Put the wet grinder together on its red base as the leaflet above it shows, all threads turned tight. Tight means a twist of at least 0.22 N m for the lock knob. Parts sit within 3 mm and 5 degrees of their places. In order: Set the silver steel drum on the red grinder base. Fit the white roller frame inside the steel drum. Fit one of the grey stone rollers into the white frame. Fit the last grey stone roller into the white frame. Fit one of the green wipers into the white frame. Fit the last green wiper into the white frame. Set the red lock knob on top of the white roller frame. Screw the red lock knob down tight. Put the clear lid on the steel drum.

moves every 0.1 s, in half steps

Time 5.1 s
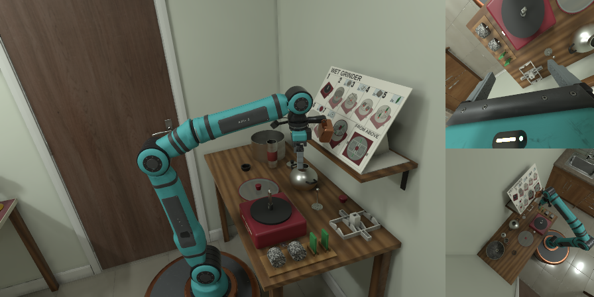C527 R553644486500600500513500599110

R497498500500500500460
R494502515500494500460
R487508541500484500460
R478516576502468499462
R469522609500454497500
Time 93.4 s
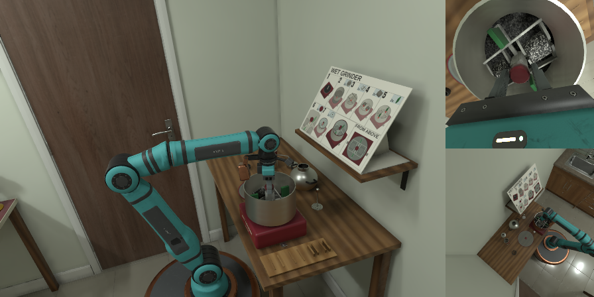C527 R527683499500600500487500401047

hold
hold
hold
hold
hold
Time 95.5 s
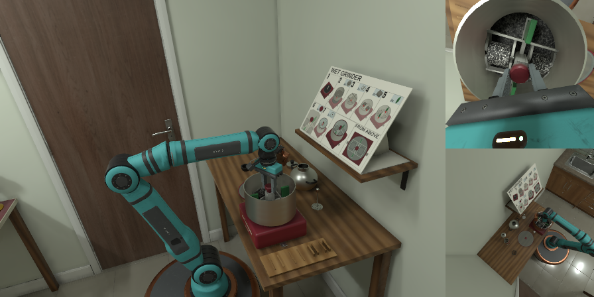C527 R526684499500600500442500581037

R500498500500638500500
R500498500500640500500
R500498500500640500500
R500498500500640500500
R500498500500638500500
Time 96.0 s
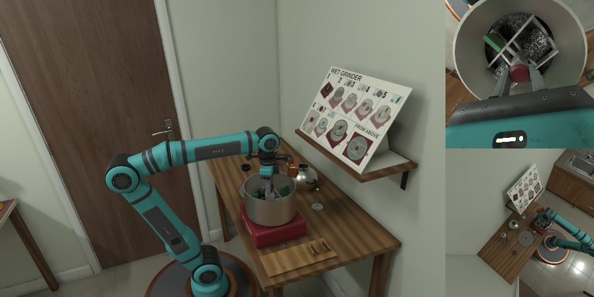C527 R526684499500600500540500592037

R500498500500640500500
R500498500500640500500
R500498500500640500500
R500498500500640500500
R500498500500640500500
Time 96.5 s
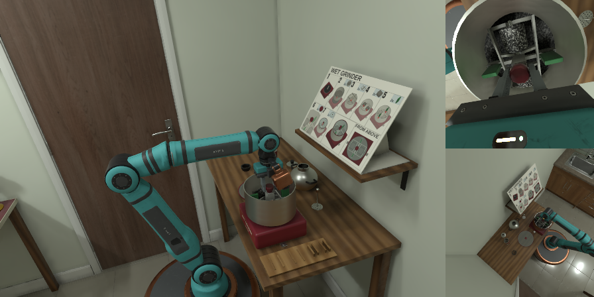C527 R526684499500600500599500512037

R500498500500640500500
R500498500500638500500
R500498500500638500500
R500498500500638500500
R500498500500606500500
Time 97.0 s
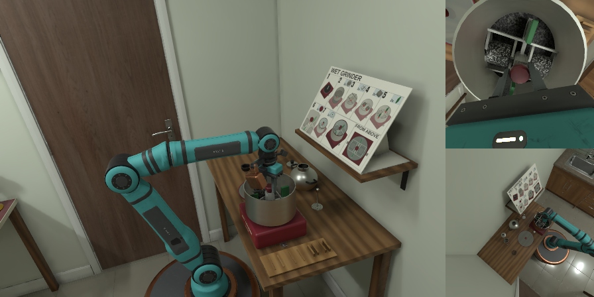C527 R526684499500600500562500421037

R500498500500562500500
hold
hold
hold
R498498501500500500510
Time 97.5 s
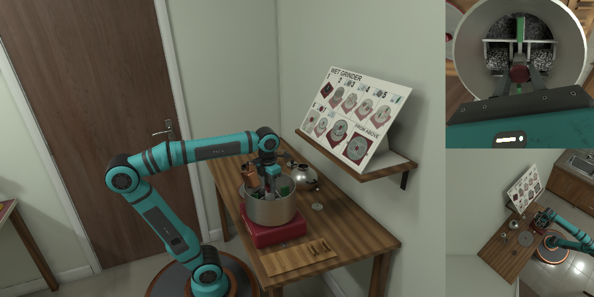C527 R526684499500600500547500412037

hold
R497498500500498500500
R499498498500466500500
R499500498500422500500
R500500500500382500500
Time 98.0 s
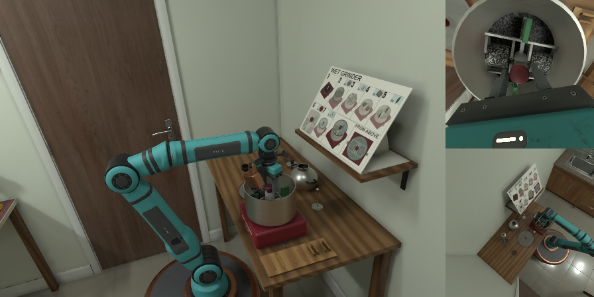C527 R527684499500600500568500427047

R498500501500364500500
R498498501499360498500
R498498501499360498500
R497498500499362498500
R497498500500362500500
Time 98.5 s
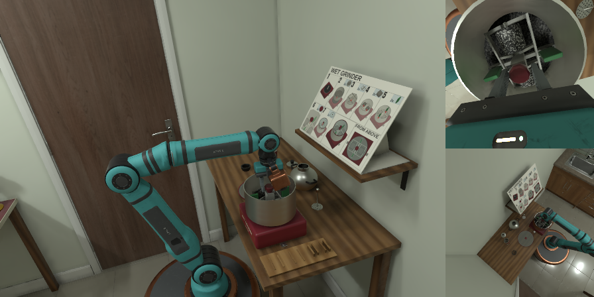C527 R527684499500600500598500521047

R497498500500362500500
R498498501500360500500
R498498501502360499500
R498498501502360499500
R499498498502362499500
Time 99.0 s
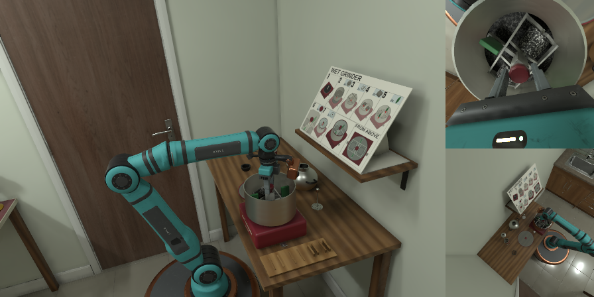C527 R526684499500600500532500595047

R499498498500362500500
R499498498500360500500
R498498501500360500500
R498498501500360500500
R498500501500362500500
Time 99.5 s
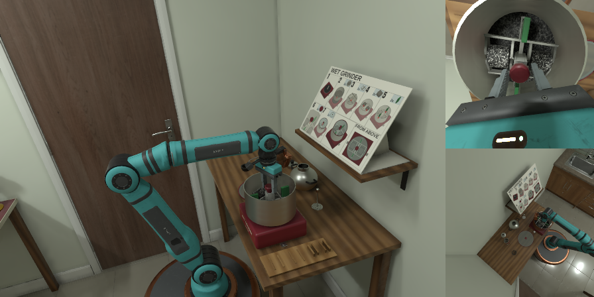C527 R526684499500600500435500576047

R498500501500362500500
R500500500500360500500
R499498498500360500500
R499498498500360500500
R497498500500362500500
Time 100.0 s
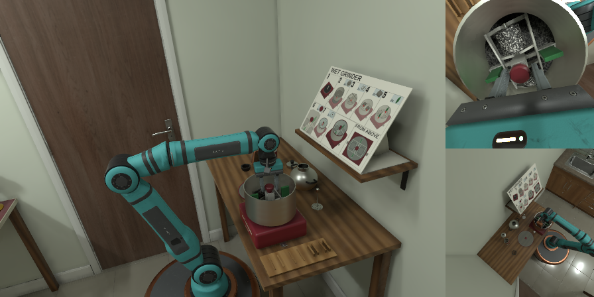C527 R526684499500600500402500483047

R498498501500362500500
R498498501500360500500
R498498501500360500500
R498498501500360500500
R500498500498382501500
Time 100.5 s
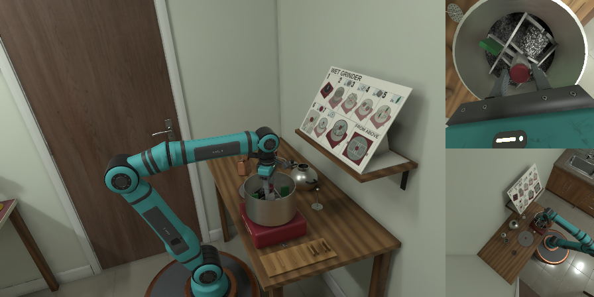C527 R526684499501600500464501407047

R500498500498426501500
R500498500498468501500
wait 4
R497500500
hold
hold
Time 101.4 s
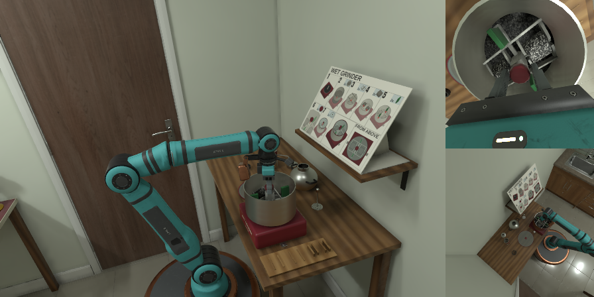C527 R526684499500600500486500401047

hold
R497498500500500500487
hold
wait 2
R497498500500504500496
R497498500500540500500
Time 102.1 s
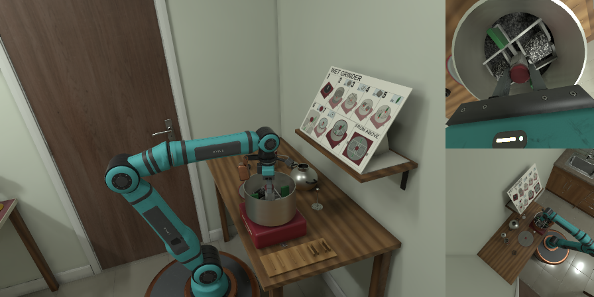C527 R526684499500600500486500401037

R497498500500586500500
R497498500500624500500
R497498500500638500500
R497498500500640500500
R497498500500640500500
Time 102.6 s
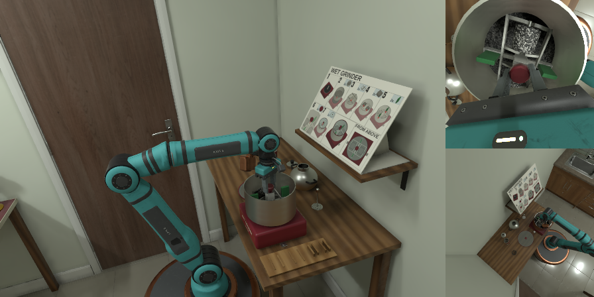C527 R526684499500600500419500441037

R497498500500640500500
R497498500500640500500
R497498500500642500500
R497498500500642500500
R497498500500642500500
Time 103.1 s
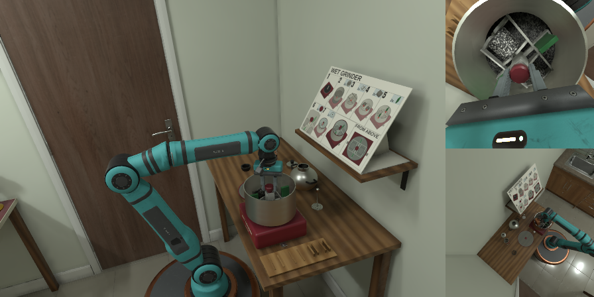C527 R526684499500600500408500539037

R497498500500640500500
R497498500500640500500
R497498500500640500500
R497498500500642500500
R497498500500642500500
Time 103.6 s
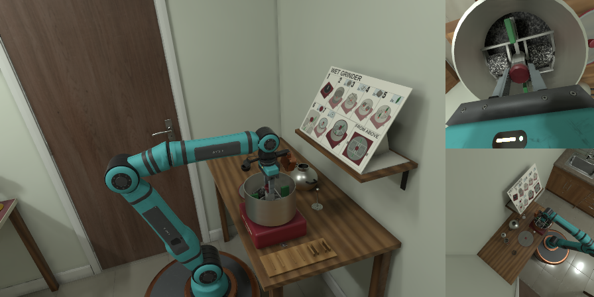C527 R526684499500600500487500599037

R497498500500640500500
R497498500500640500500
R497498500500640500500
R497498500500642500500
R497498500500642500500
